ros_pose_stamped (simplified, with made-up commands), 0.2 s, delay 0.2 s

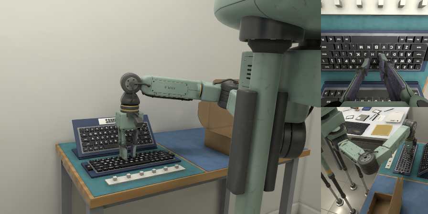R 634 247 24, 0 0 -100, -24 97 0, 24. Camera -260 420 352, 94 -30 -17, -29 -95 5
pose: {position: {x: 0.6344, y: 0.2466, z: 0.0235}, orientation: {x: 0.120, y: -0.993, z: -0.001, w: 0.000}}
gripper: {position: 0.0240}

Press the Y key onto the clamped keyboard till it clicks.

pose: {position: {x: 0.6310, y: 0.2575, z: 0.0288}, orientation: {x: 0.120, y: -0.992, z: -0.032, w: 0.003}}
gripper: {position: 0.0241}
